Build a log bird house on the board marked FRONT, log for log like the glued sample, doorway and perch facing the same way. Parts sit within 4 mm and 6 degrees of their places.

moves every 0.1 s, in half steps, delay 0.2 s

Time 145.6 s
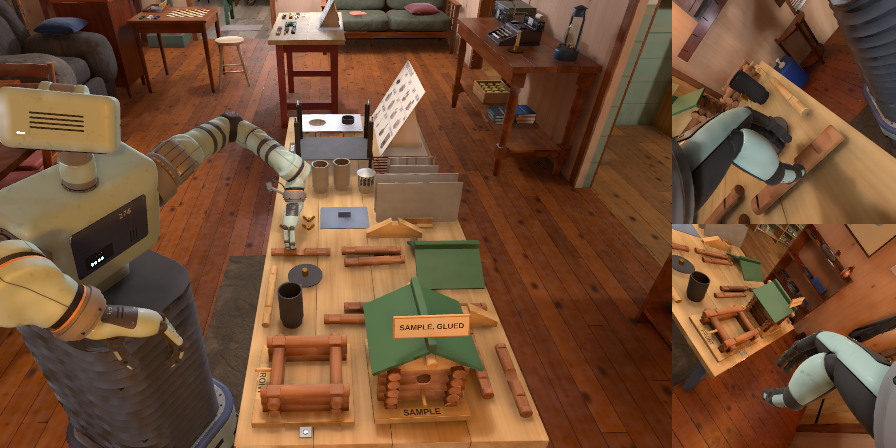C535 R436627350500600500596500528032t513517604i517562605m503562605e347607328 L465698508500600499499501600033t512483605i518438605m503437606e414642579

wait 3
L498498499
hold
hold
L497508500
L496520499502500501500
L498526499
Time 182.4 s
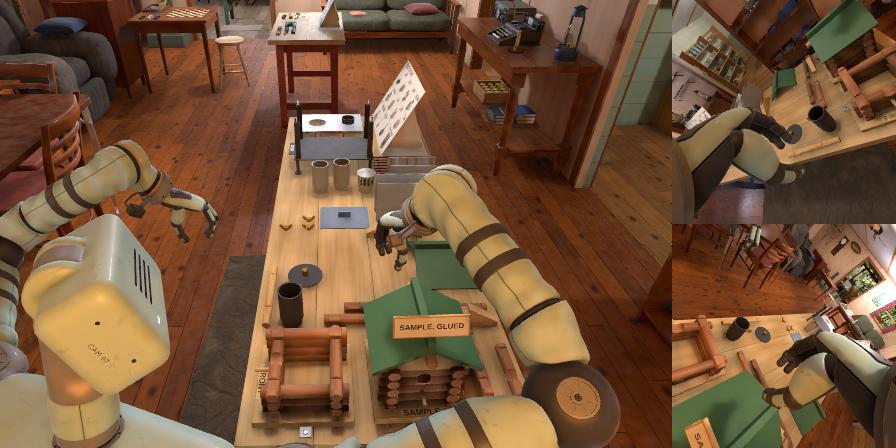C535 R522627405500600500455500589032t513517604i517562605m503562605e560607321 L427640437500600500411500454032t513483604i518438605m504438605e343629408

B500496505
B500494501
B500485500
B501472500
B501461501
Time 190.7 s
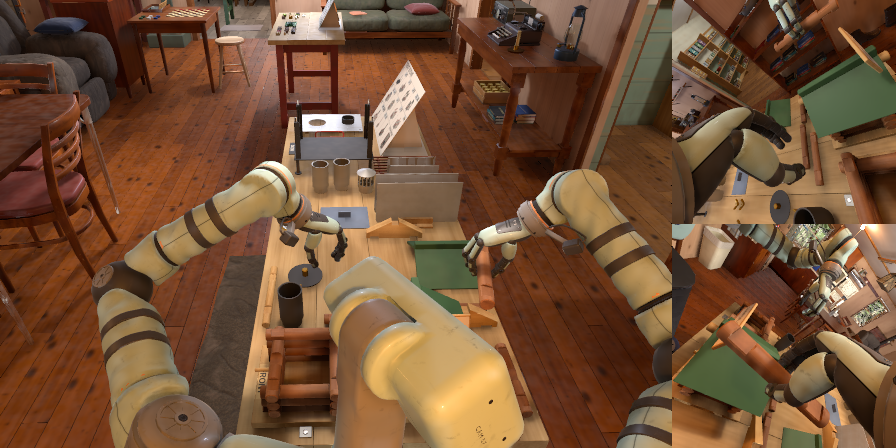C535 R561633407490599499404491525019t513523604i518555605m503555605e615620343 L493640419500600499413500450032t513483604i518438605m504438605e411629386

R401438466500546503500
R395454465500548503500
R392478465502552501500
R391502464502552501500
R392528465503550502500
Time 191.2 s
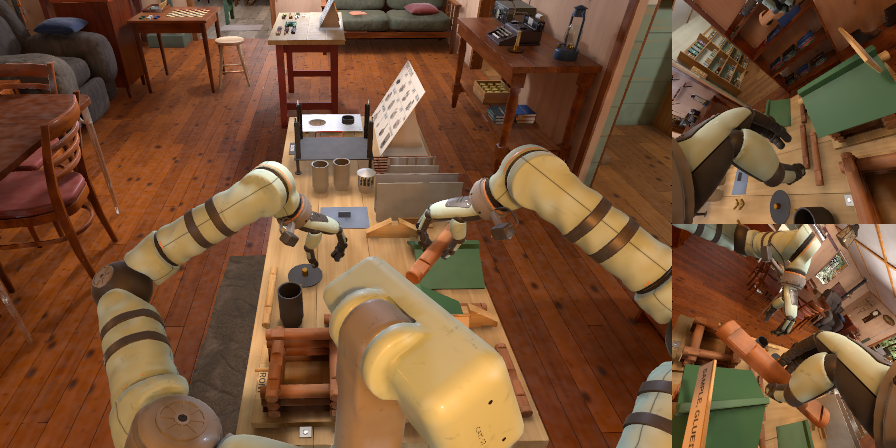C535 R537618400491599503421490560019t513523604i518555605m503555605e611607343 L493640419500600499413500450032t513483604i518438605m504438605e411629386

R397548466503548502500
R404564469502546501500
R410574471502542501500
R415580471502540501500
R418584471502540501500
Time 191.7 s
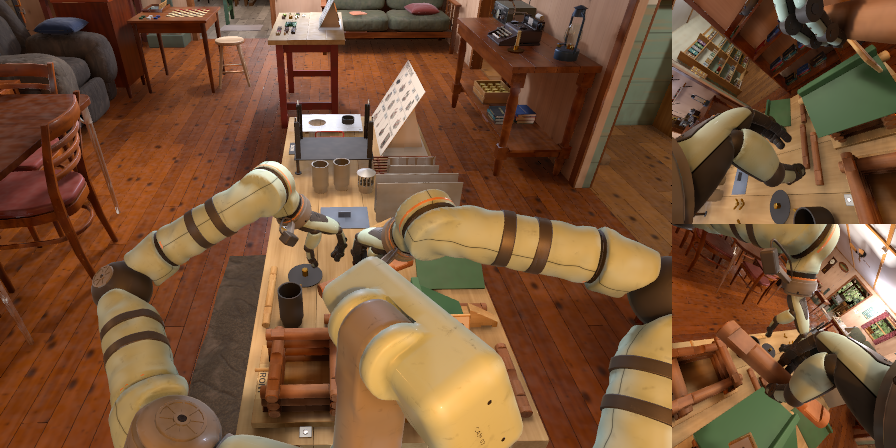C535 R509628391493599508457489589019t513523604i518555605m503555605e594592347 L493640419500600499413500450032t513483604i518438605m504438605e411629386

R427592475502534501500
R441600480502528501500
R458608483500522500500
R472612487500516500500
R484606491
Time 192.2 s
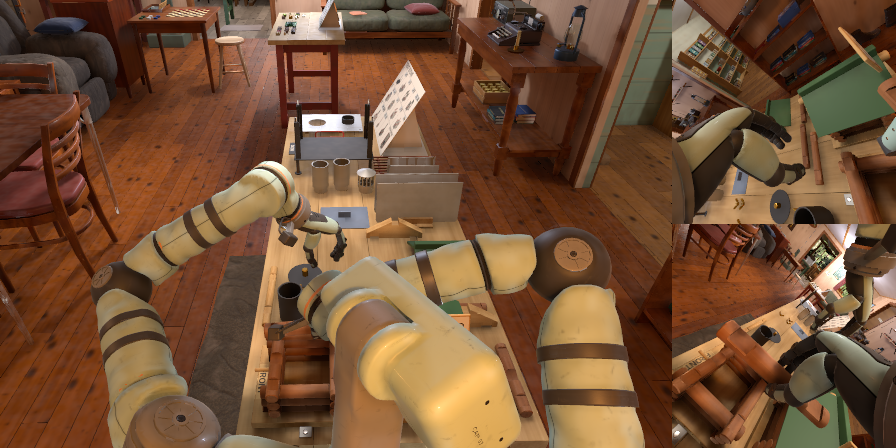C535 R488652385496599511489489599019t513523604i518555605m503555605e564588353 L493640419500600499413500450032t513483604i518438605m504438605e411629386

R492592494502504501500
R498568496
R501544496e494546518
R501522496e507536515
hold
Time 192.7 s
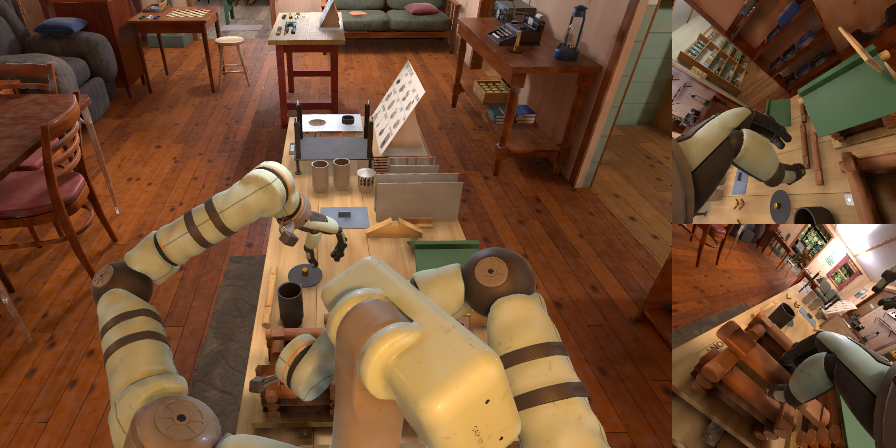C535 R483679384496599512498488599019t513523604i518555605m503555605e550601359 L493640419500600499413500450032t513483604i518438605m504438605e411629386

hold
hold
R501496498497500500500
R503496500496500499500
R503496500493500500500
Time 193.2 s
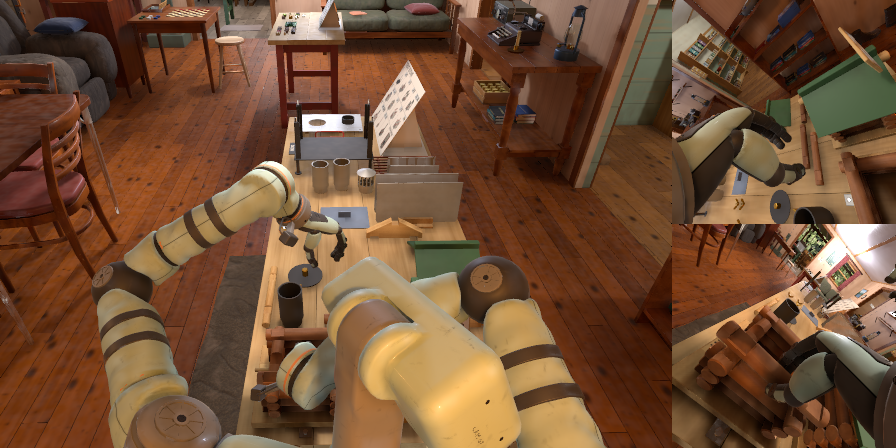C535 R483682383496599512497488599019t513523604i518555605m503555605e551605361 L493640419500600500413500450032t513483604i518438605m504438605e411629386

R501496498490500500500
R501498498490500500500
R503498500490498500500
R503496500490498500500
R501496498493500500500
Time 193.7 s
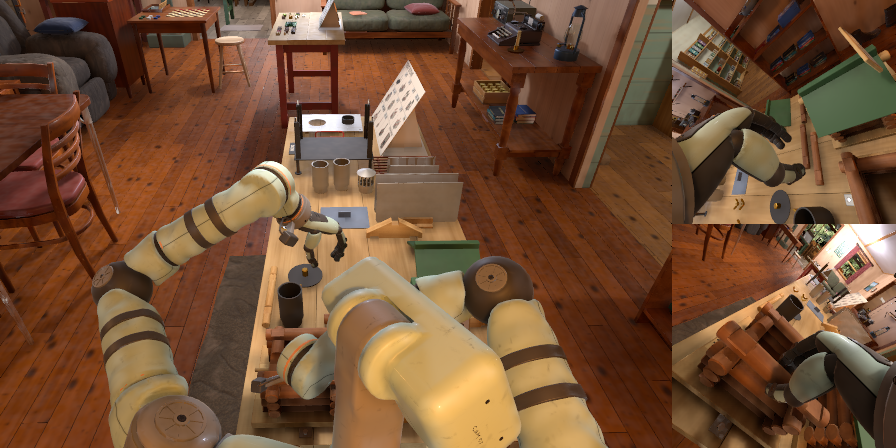C535 R483682384497600504497496600019t513523604i518555605m503555605e552606361 L493640419500600499413500450032t513483604i518438605m504438605e411629386

R501496498493500500500m501496499
R503498500490500500500
R503502500490500500500
R501508498
R501512498497500500500
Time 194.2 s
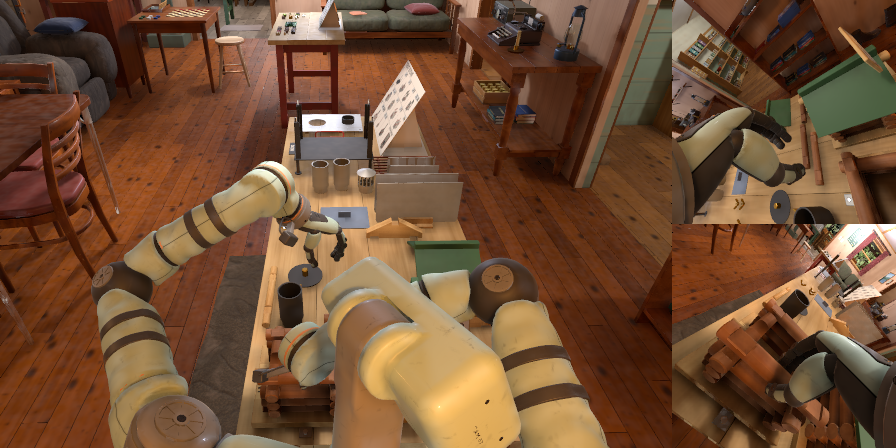C535 R484682384497600495497505600019t513523604i518555605m504556605e555607362 L493640419500600500413500450032t513483604i518438605m504438605e411629386

R501514498
R501512498
R502508497
R502502497
hold
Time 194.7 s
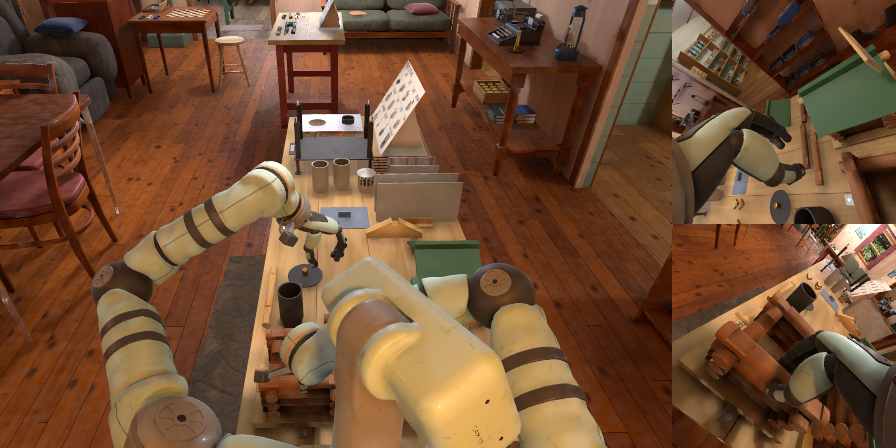C535 R483686384497600492497508600019t513523604i518555605m504556605e555610363 L493640419500600499413500450032t513483604i518438605m504438605e411629386

hold
Rt501508498i500495499m500497499 L505496503495496494500t500503500i500497500m500497500
Rt501500500i500499500m500499500 L509494509488492489500
R501498498t500499500i500501500m500501500 L513492516481486482500
R501496498t500498500i500502500m500502500 L515490523474482474500
